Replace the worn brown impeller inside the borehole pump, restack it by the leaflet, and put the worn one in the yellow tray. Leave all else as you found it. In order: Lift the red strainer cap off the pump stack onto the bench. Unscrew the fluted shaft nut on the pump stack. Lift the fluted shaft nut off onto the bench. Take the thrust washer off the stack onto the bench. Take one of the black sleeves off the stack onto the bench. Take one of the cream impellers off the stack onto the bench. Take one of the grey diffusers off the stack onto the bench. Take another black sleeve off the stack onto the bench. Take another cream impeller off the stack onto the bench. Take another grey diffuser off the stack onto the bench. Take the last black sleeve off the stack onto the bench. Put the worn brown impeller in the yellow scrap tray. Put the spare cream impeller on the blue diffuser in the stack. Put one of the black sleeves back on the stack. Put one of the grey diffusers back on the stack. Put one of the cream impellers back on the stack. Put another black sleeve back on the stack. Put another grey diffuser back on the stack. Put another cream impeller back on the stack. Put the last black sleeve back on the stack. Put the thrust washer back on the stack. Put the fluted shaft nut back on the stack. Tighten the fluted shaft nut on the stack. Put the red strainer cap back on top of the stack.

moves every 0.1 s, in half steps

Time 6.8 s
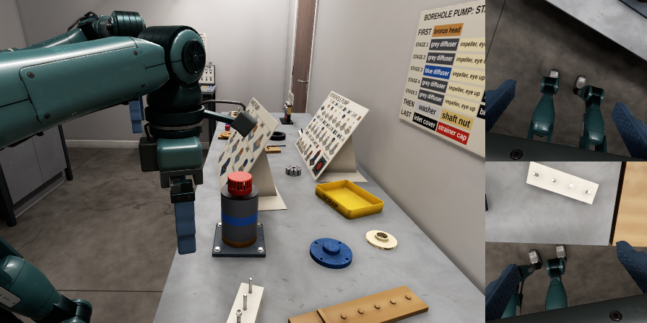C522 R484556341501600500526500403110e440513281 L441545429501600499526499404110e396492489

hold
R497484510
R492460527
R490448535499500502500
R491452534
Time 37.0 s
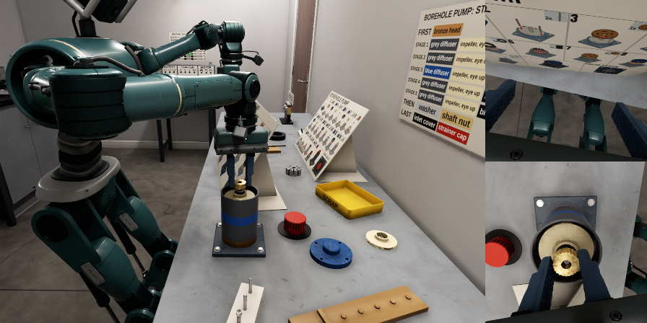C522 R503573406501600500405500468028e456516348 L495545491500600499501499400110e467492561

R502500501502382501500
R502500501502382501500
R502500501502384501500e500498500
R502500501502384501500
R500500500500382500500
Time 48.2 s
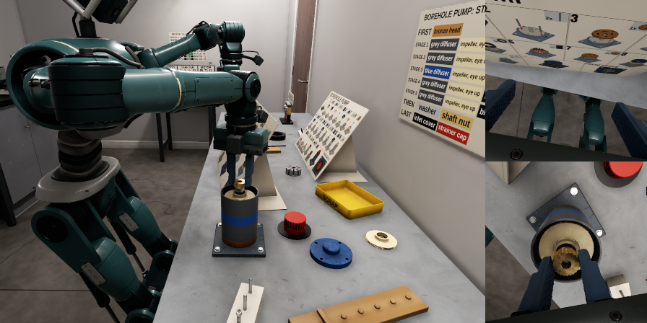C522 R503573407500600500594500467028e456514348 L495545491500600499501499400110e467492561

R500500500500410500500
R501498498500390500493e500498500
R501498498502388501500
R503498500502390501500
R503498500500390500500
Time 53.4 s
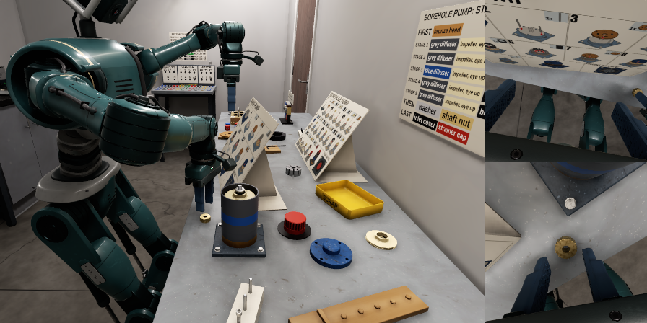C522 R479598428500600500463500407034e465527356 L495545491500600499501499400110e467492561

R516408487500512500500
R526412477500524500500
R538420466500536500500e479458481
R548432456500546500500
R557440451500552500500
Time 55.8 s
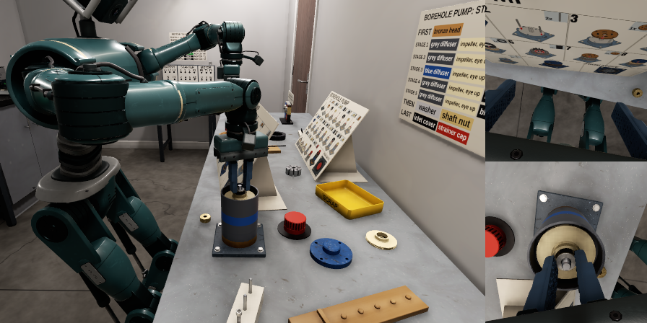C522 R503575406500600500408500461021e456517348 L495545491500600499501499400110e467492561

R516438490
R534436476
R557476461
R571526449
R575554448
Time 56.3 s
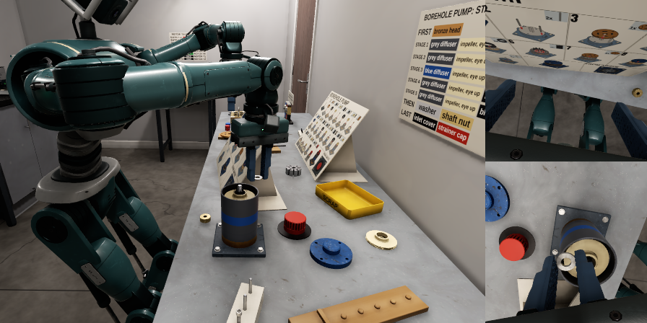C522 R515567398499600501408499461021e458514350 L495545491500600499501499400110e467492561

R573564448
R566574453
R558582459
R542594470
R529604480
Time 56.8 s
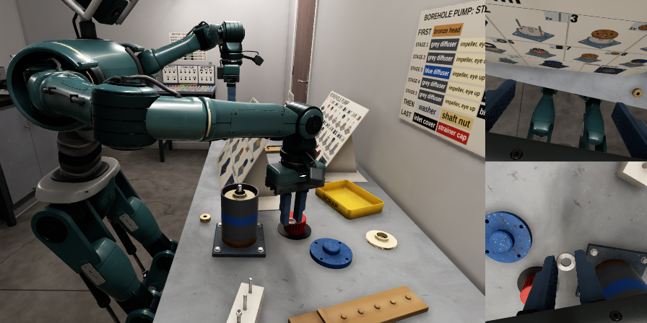C522 R531588387499600501408499461021e464523355 L495545491500600499501499400110e467492561

R514608488e515540520
R504600495
R500576500
R499548502
R499526502
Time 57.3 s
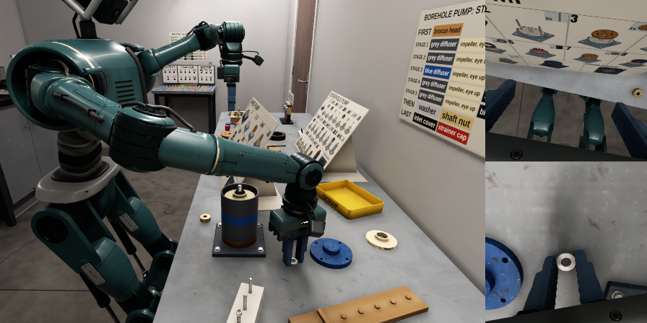C522 R533611385500600500408500461021e467532359 L495545491500600499501499400110e467492561

R500514500498500499510
R500506500500500500509
hold
R500504500500500500500
R500504500
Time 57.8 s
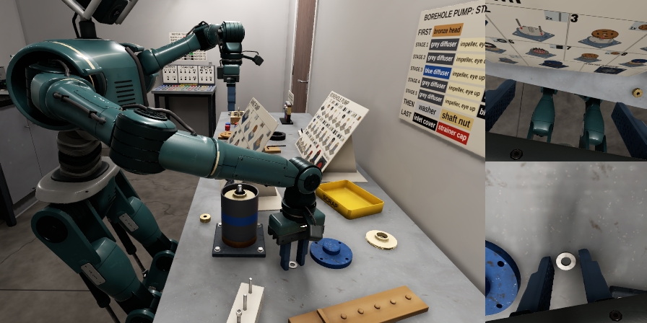C522 R533612385500600500408500460030e467533360 L495545491500600499501499400110e467492561

hold
hold
R500492500
R500474500
R500440500
R499410502500500500497
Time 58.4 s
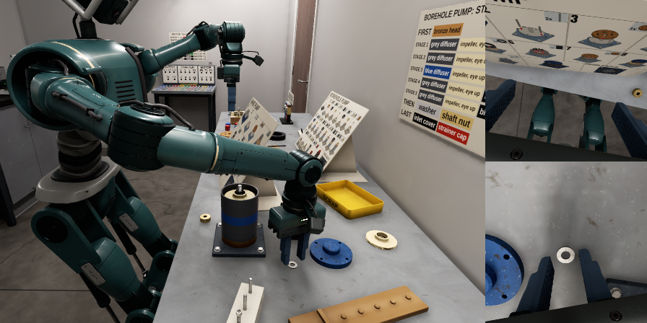C522 R533606385500600500408500460030e466530358 L495545491500600499501499400110e467492561

R491396508
R482398513
R467404522
R452412534
R438424542
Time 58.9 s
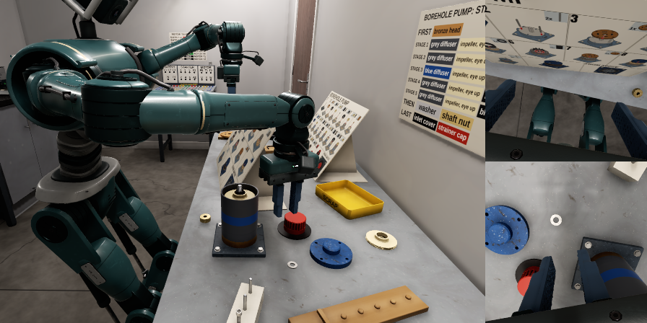C522 R526579390501600500408500460027e461519352 L495545491500600499501499400110e467492561

R430434549e477466481
R425442552
R426454551
R435496546
R448540536
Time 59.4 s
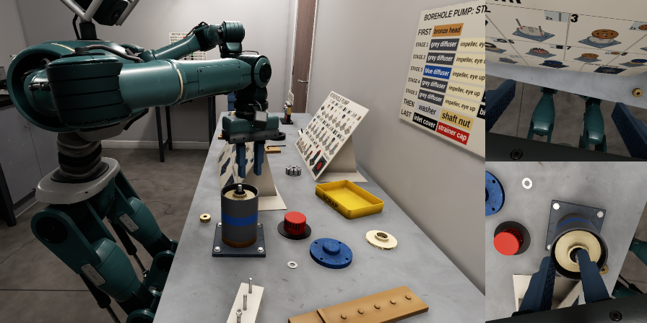C522 R507566404501600500408501460027e456513348 L495545491500600499501499400110e467493561

R471558520
R489550507
R500532500
R500518500
hold
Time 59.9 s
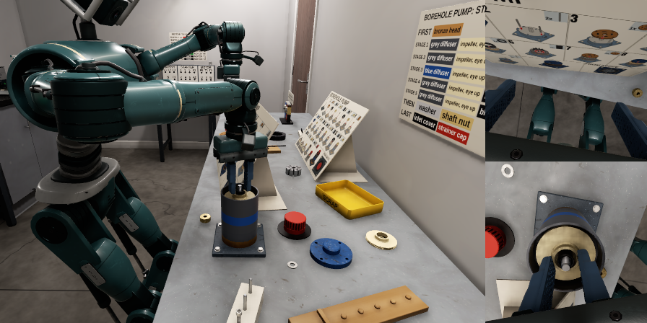C522 R503577406500600500408500460027e456518348 L495545491500600499501499400110e467493561

R500502500
R500500500500500500488
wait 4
R500500500500500500495
hold
hold
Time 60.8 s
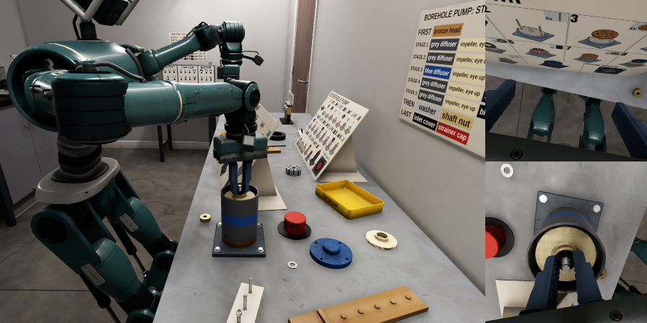C522 R503577406500600500408500460018e456518348 L495545491500600499501499400110e467493561

R500468500
R503436497
R511422486500506500500
R522434469500512500500
R534480451500518500500
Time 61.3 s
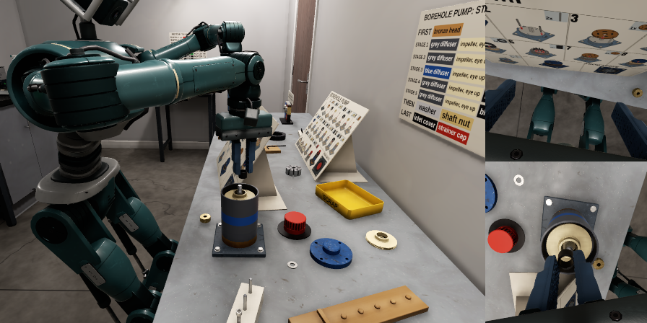C522 R505563403500600500406500465018e455513347 L495545491500600499501499400110e467493561

R543532437500524500500
R545560431500526500500
R544566435498526499500
R538574443498522499500
R532582451500518500500e502520501
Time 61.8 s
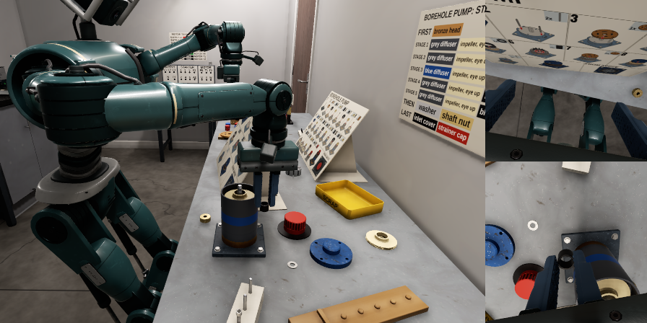C522 R517577386500600500401500487018e453519346 L495545491500600499501499400110e467493561

R523590465500514500500
R515596478498508499500
R508598491498504499500
R503592497
R500568500
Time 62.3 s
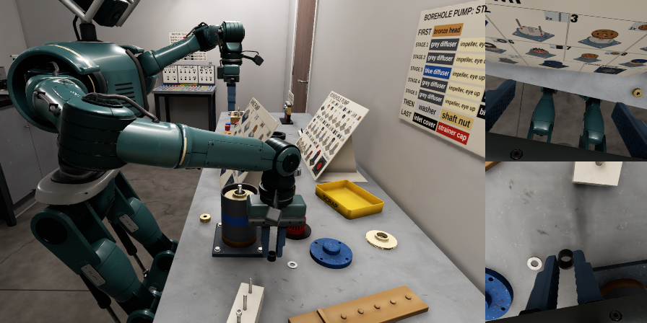C522 R520603380499600500400499494018e456528348 L495545491500600499501499400110e467493561

R499542502
R499524502
R500514500500500500510
R500506500
hold
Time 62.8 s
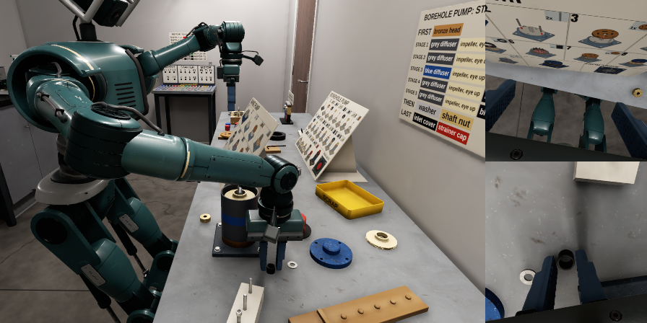C522 R520610380500600500400500494027e457531349 L495545491500600499501499400110e467493561

hold
hold
hold
hold
R500488500e498486499 Le502490501
R500472500500500500514e495480496
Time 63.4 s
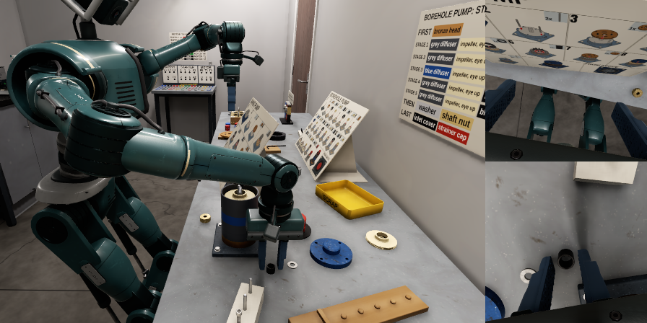C522 R520608380500600500400500494028e457530349 L495545491500600499501499400110e467492561

R500444500e493474492
R500422500e487468487
R500404503500498500500
R495400506500496500500
R487406520500492500500
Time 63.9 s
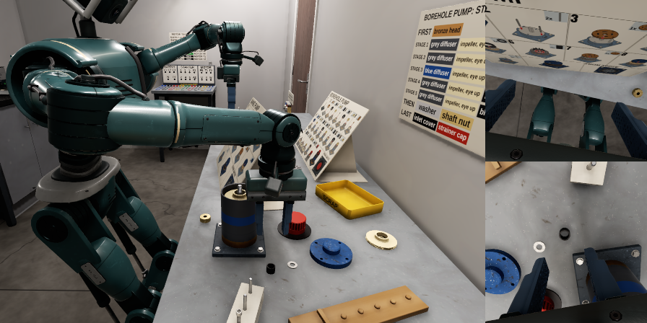C522 R519585382500600500400500492042e454521346 L495545491500600499501499400110e467492561

R478412534500488500500
R467424551502482501500
R457436563502476501500
R451450571499472502500
R451464574499472502500
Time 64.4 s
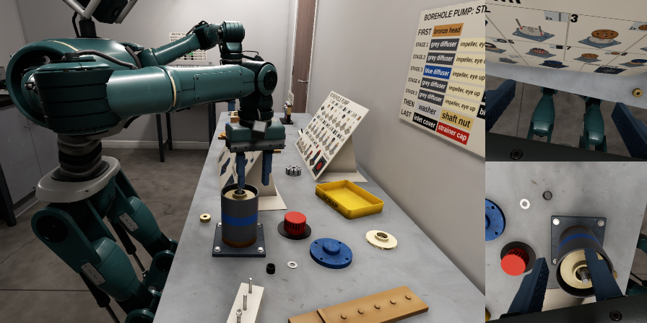C522 R509567398500600500404500471042e454515346 L495545491500600499501499400110e467492561

R459500564500476500500e511494509
R466538549502480501500e511502509
R482560526e507518503
R494562508e503524500
R500544500500500500500
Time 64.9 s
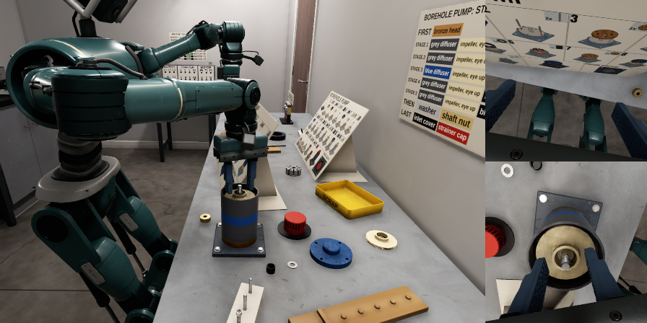C522 R503578406500600500408500461042e456517348 L495545491500600499501499400110e467492561

R500522500
hold
R500502500
R501500498500500500486
hold
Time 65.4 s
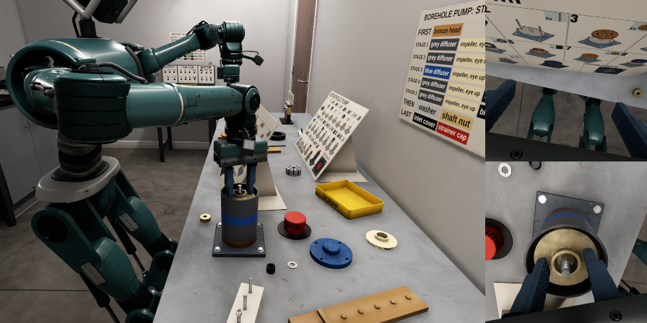C522 R503580406500600500408500460035e456518348 L495545491500600499501499400110e467492561

hold
hold
R500500500500500500495
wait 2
R500460500
R501422498
R513410487
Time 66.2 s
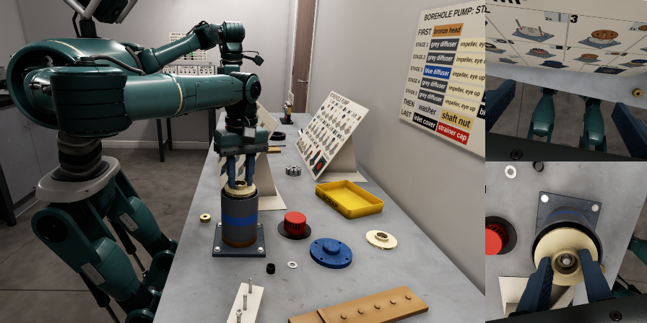C522 R503571406500600500408500460031e456515348 L495545491500600499501499400110e467492561

R525424472
R543470453
R556520437
R561548431
R561554431e503512503
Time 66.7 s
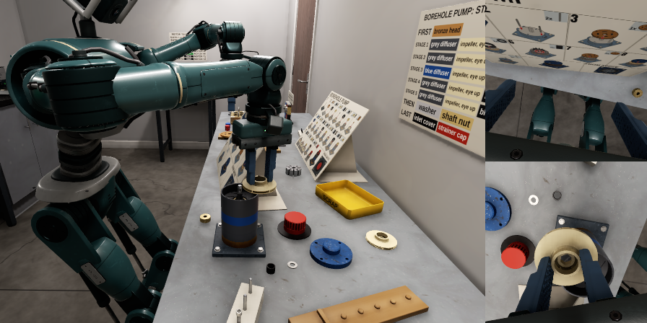C522 R515567393499600500408499460031e455515347 L495545491500600499501499400110e467492561

R561556434e506514505
R560554435
R557560438
R552570442
R543580453
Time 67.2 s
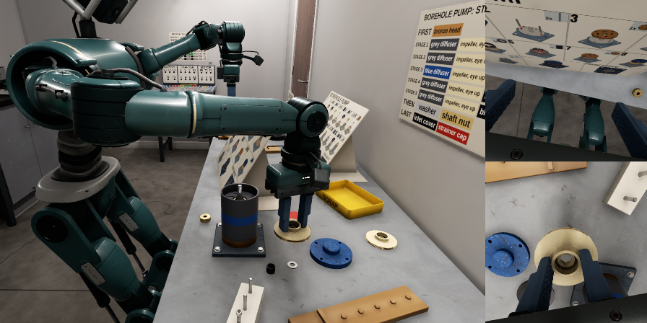C522 R531583375499600500408499460031e460520351 L495545491500600499501499400110e467492561

R533588462
R522594476
R512594489
R504570498
R502544501
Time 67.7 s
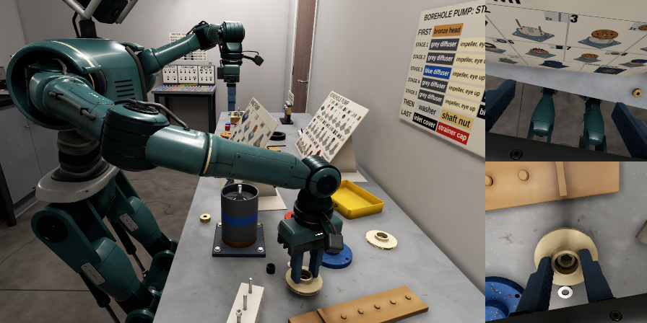C522 R536606369499600500408499460031e465531357 L495545491500600499501499400110e467492561

R500524503
R500514500501500498510
R500508500
R500502500500500500500
hold
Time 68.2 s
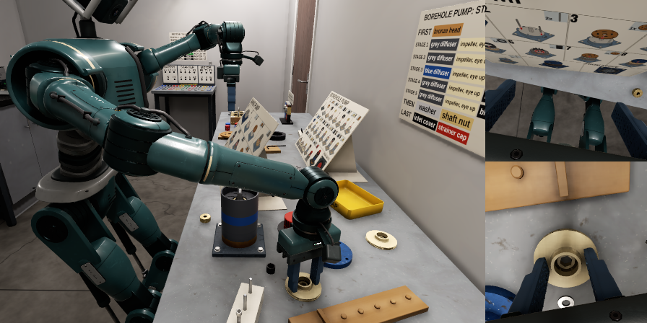C522 R536610369500600500408500460041e465533358 L495545491500600499501499400110e467492561

hold
hold
R500486500
R499468502500500500540
R495442506500500500540
R490420512500500500540
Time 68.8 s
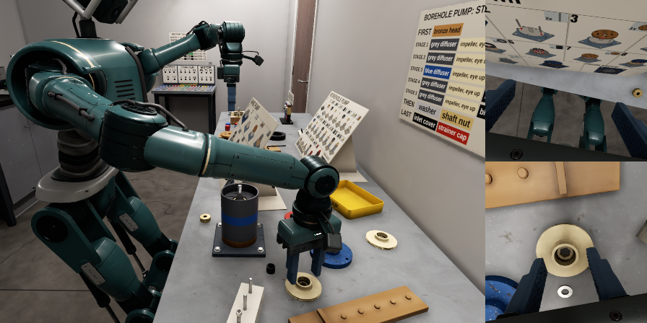C522 R536603370500600500408500460051e464530356 L495545491500600499501499400110e467492561

R478416524500500500540
R466420537502500501539e477458474
R456432549
R449442557
R447448560
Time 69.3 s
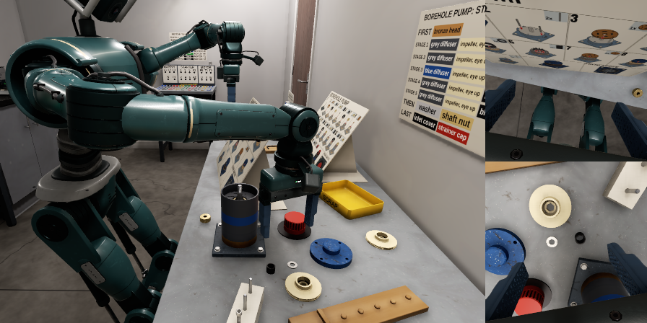C522 R526583381501600500408501460096e458520349 L495545491500600499501499400110e467491561

R446448561
R446448561
R446446561
R446450561
R447458560
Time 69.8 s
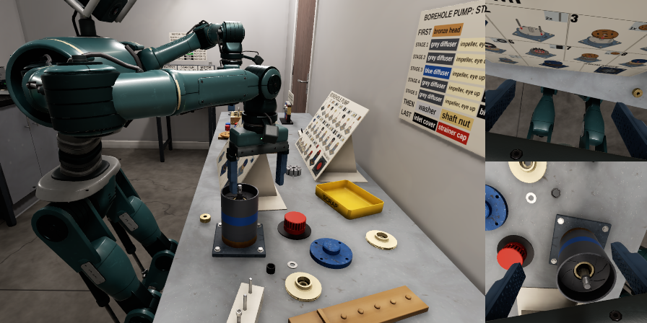C522 R511568397501600500408501460099e455515347 L495545491500600499501499400110e467491561

R455496553e507488508
R466540539
R481566521
R493570505
R499550502
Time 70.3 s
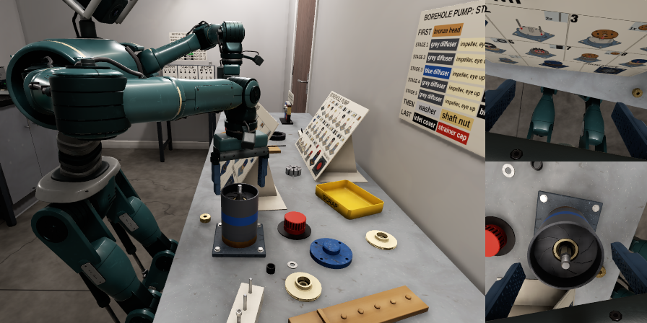C522 R503578406500600500408500460099e456517348 L495545491500600499501499400110e467492561

R500522500500500500500
hold
R500502500
R500500500500500500485
hold
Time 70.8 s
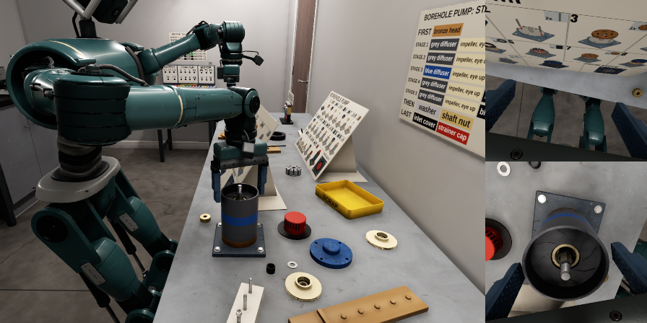C522 R503581406500600500408500460097e456518348 L495545491500600499501499400110e467492561

hold
hold
hold
hold
R500482500500500500496
R500462500
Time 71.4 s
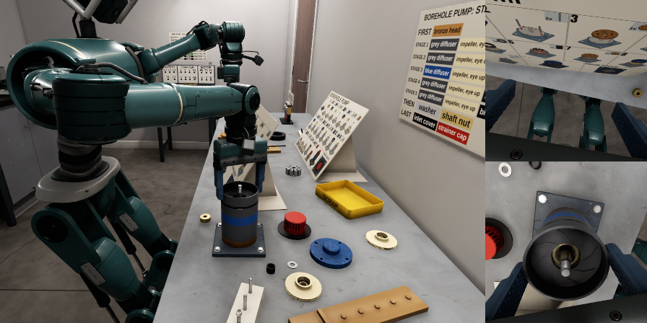C522 R503578406500600500408500460087e456518348 L495545491500600499501499400110e467492561

R502448501
R500438497
R492430481500494500500
R484434462500488500500
R472476439500482500500
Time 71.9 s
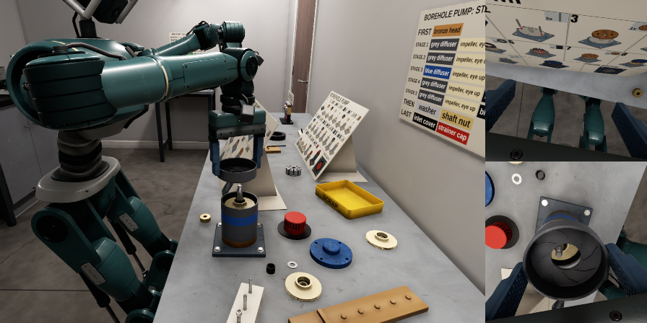C522 R500561400501600500411501454087e452513345 L495545491500600499501499400110e467492561

R464526423499476502500
R462554416499474502500
R464562417500476500500
R468572428500478500500
R472582439500482500500
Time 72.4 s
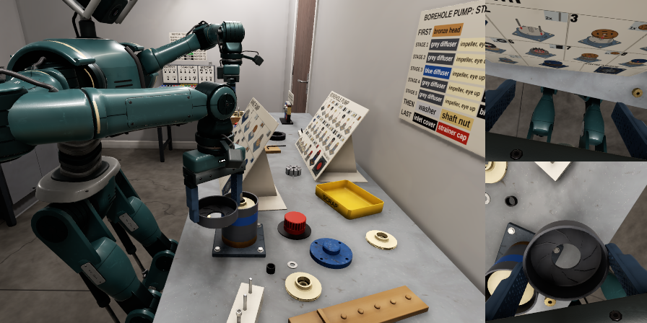C522 R491578379500600500423500436087e432519334 L495545491500600499501499400110e467492561

R481592454500486500500
R487600469500490500500e484514495
R493602484e504510501
R497596495
R498572499
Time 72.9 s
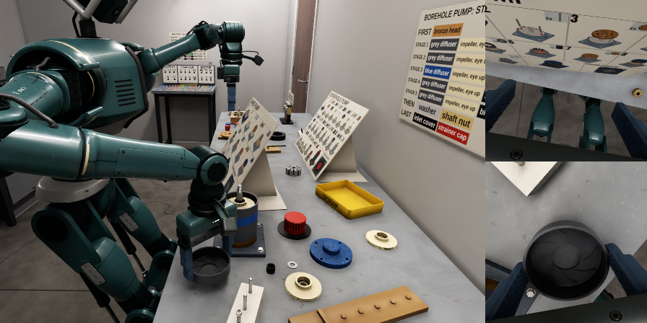C522 R488605373500600500427500431087e429524333 L495545491500600499501499400110e467492561

R500544500
R500524500
R500514500500500500512
hold
R500504500
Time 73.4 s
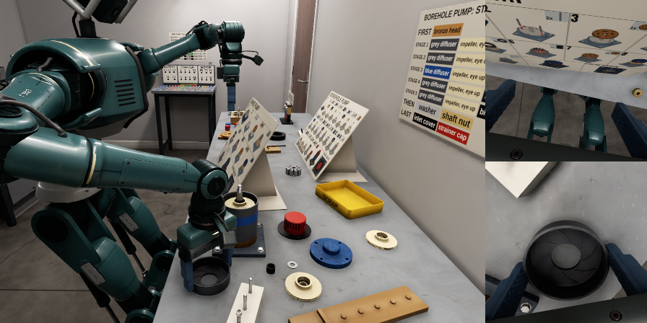C522 R488609373500600500427500431087e431525334 L495545491500600499501499400110e467492561

hold
hold
hold
hold
hold
R502478501
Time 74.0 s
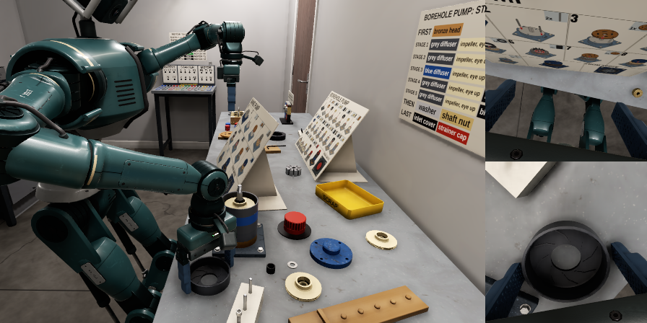C522 R488609373500600500427500431099e431526334 L495545491500600499501499400110e467492561

R502454501
R500428500
R502410501500500500460
R504402511500502500460
R508404522499506502460
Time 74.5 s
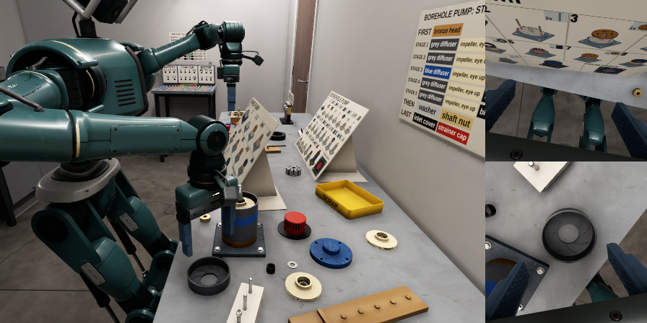C522 R489587375500600500426500432085e427522333 L495545491500600499501499400110e467492561

R517412539499512502460
R526420554500518500460e547474518
R532434569500522500460
R536446577500524500465
R538456584500524500500
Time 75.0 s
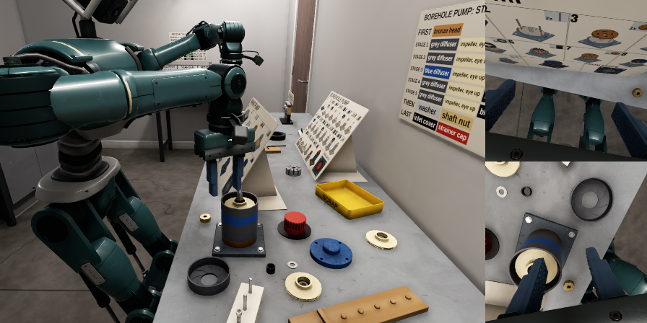C522 R497568392500600500415500447040e441516338 L495545491500600499501499400110e467492561

R538466584500524500500
R529508569500520500500
R523548552500516500500
R512564527
R504562508501502498500
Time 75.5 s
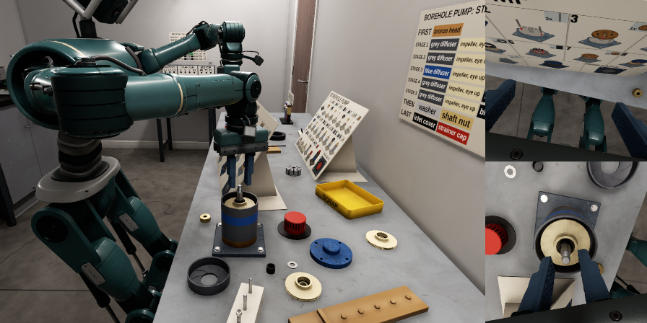C522 R503575406500600499408499460028e456516348 L495545491500600499501499400110e467492561

R500552500
R498540499
R500526500
R500514500
hold
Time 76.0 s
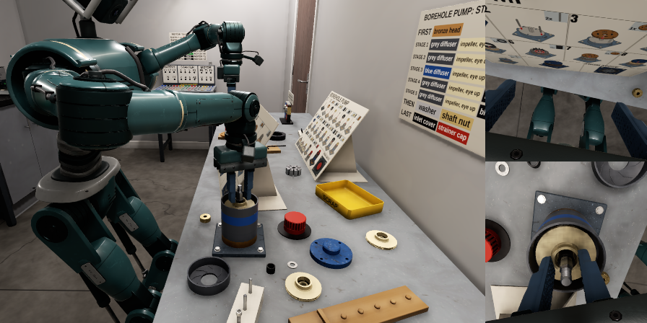C522 R503583406500600500408500460028e456520348 L495545491500600499501499400110e467492561

R500502500
R500500500500500500487
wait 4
R500500500500500500495
hold
hold
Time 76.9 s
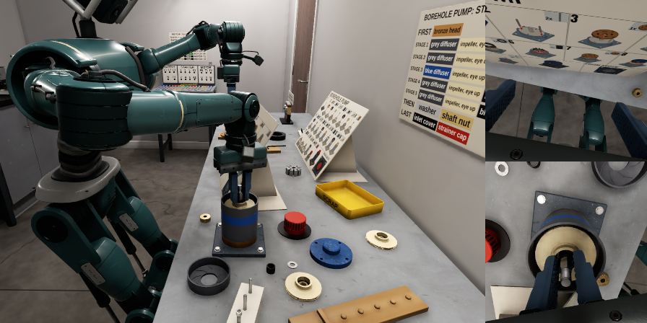C522 R503583406500600500408500460018e456520348 L495545491500600499501499400110e467492561

R500478500e498486499
R500454500e497478497
R500438500e497472500
R503432497500502500500
R507428485500510500500
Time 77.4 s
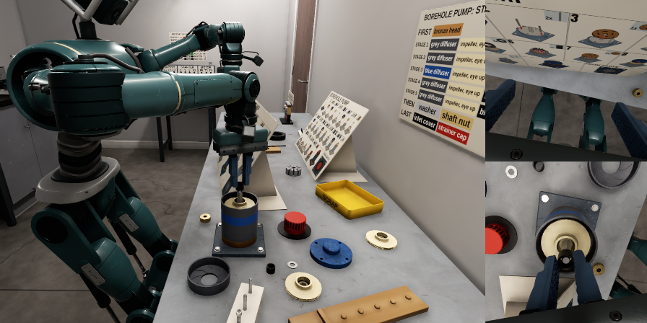C522 R503571406501600500408500460018e456515348 L495545491500600499501499400110e467493561

R512436469500518500500
R519486451500528500500
R523538439499534502500
R527568434499538502500
R527572434500538500500
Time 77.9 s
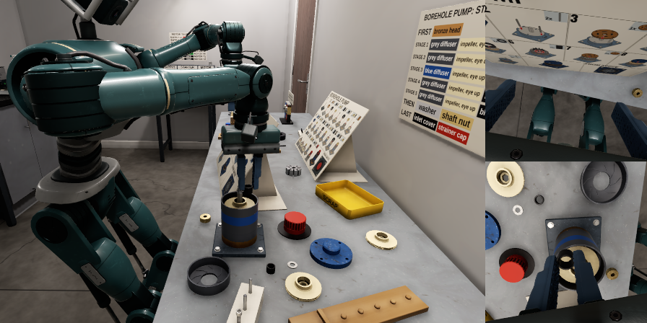C522 R508571393499600500401499487018e451516344 L495545491500600499501499400110e467492561

R525574433501538498500
R524574435498538499500
R526578436498536499500e497516497
R523584442498534499500e503518503
R517592457498524499500
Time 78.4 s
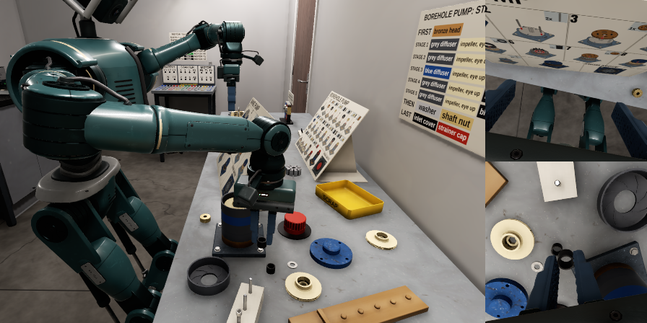C522 R515592375500600500402500522018e449522343 L495545491500600499501499400110e467492561

R508596473500514500500
R504572488501508498500
R503542497
R500522500
R499514502500500500510
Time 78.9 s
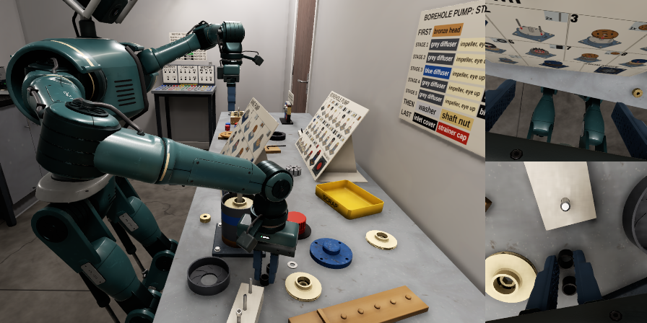C522 R517609372500600500404500529018e451528345 L495545491500600499501499400110e467492561

hold
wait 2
R500500500
hold
hold
R500488500
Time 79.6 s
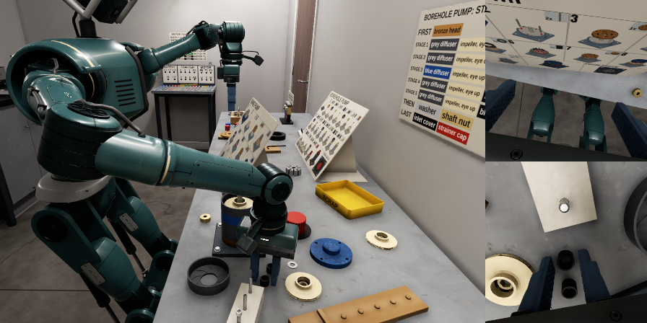C522 R516610372500600500404500529028e451529345 L495545491500600499501499400110e467492561

R500472500500498500513
R499444504500496500500
R497420510500494500500
R492410522500488500500
R488410534500482500500
